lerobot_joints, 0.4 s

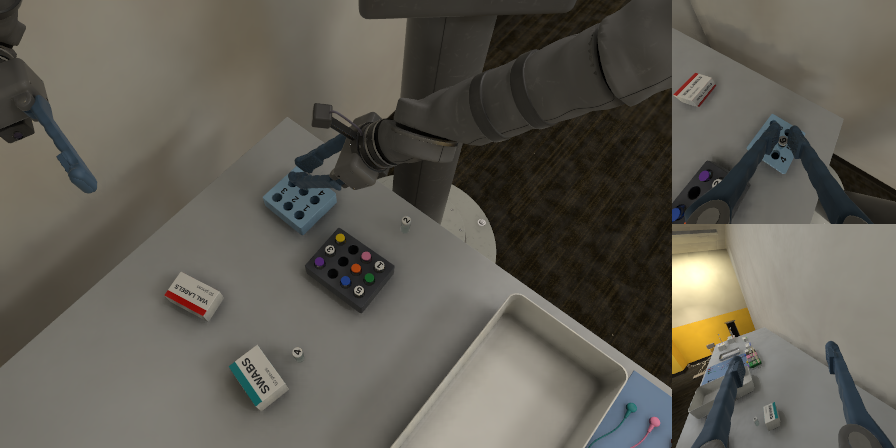R joints 131 17 120 117 53 148 154, 489 -493 363, 91 41 -7, 41 -91 -7, 124. L joints 108 -10 -130 109 130 2 146, 280 -249 99, -23 -69 -69, -95 31 0, 12. Camera 737 -156 790, -47 -5 -88, -1 100 -5
{"right_j1.pos": 130.5, "right_j2.pos": 17.1, "right_j3.pos": 120.1, "right_j4.pos": 116.7, "right_j5.pos": 52.7, "right_j6.pos": 148.1, "right_j7.pos": 154.4, "right_grip.pos": 100, "left_j1.pos": 107.7, "left_j2.pos": -9.8, "left_j3.pos": -129.8, "left_j4.pos": 108.8, "left_j5.pos": 130.2, "left_j6.pos": 2.2, "left_j7.pos": 146.1, "left_grip.pos": 10}

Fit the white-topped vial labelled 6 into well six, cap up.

{"right_j1.pos": 130.6, "right_j2.pos": 17.1, "right_j3.pos": 120.1, "right_j4.pos": 116.7, "right_j5.pos": 52.6, "right_j6.pos": 148.1, "right_j7.pos": 154.4, "right_grip.pos": 100, "left_j1.pos": 107.9, "left_j2.pos": -15.9, "left_j3.pos": -129.9, "left_j4.pos": 106.5, "left_j5.pos": 131.1, "left_j6.pos": 4.9, "left_j7.pos": 146.3, "left_grip.pos": 0}
